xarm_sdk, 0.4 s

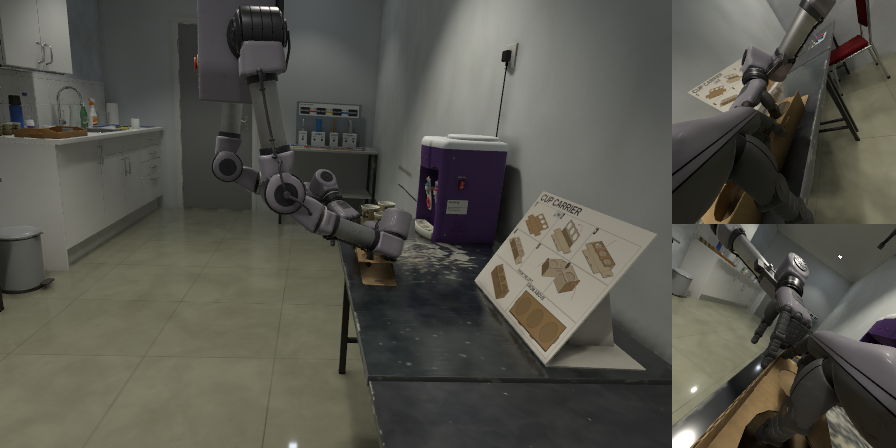R 384 -54 788, -1 43 -90, 7 90 43, 65, tips 16 -6 124, 26 105 125, 5 44 74, -11 40 66, -27 38 59. L 338 11 792, 8 -21 -97, -37 90 -22, 70, tips 15 12 123, 26 -102 125, 5 -44 74, -11 -40 66, -27 -37 60. Base. Camera -81 -1243 1192, 29 93 -25, 96 -28 5
right.set_servo_cartesian([384.1, -53.8, 788.1, 154.4, -2.2, 176.4])
right.set_gripper_position(575)
right.move_thumb(16.3, -5.8, 123.7)
right.move_index(25.8, 104.7, 124.7)
right.move_middle(5.0, 43.7, 74.2)
right.move_ring(-11.3, 40.3, 65.8)
right.move_little(-27.1, 37.7, 59.3)
left.set_servo_cartesian([337.6, 11.0, 791.6, -167.1, -0.2, -157.9])
left.set_gripper_position(621)
left.move_thumb(14.9, 12.4, 122.6)
left.move_index(25.6, -101.7, 125.1)
left.move_middle(5.0, -43.5, 74.0)
left.move_ring(-11.3, -40.1, 65.8)
left.move_little(-27.0, -37.3, 59.8)
base.move(0.0, 0.0, 0.0)

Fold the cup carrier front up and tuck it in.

right.set_servo_cartesian([379.7, -49.7, 777.6, 152.0, -2.4, 176.4])
right.set_gripper_position(596)
right.move_thumb(16.4, -8.0, 123.0)
right.move_index(25.7, 104.6, 124.8)
right.move_middle(5.0, 43.1, 74.0)
right.move_ring(-11.4, 39.9, 65.7)
right.move_little(-27.1, 37.8, 59.7)
left.set_servo_cartesian([339.6, 11.9, 792.1, -167.1, -0.1, -157.1])
left.set_gripper_position(601)
left.move_thumb(14.2, 12.2, 122.6)
left.move_index(25.4, -96.7, 126.1)
left.move_middle(5.0, -43.6, 73.2)
left.move_ring(-11.3, -40.1, 65.7)
left.move_little(-27.0, -37.3, 59.9)
base.move(0.1, 0.0, 0.0)
